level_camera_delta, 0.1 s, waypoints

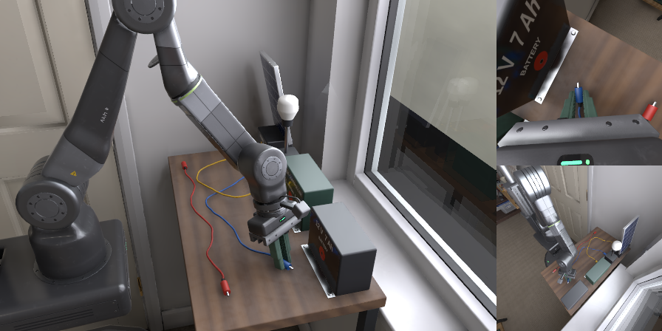R 68 648 686, 19 96 -18, -69 0 -73, 13. Camera 1464, 0 51 86, 100 1 0

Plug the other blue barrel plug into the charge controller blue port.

R499477503500499500487
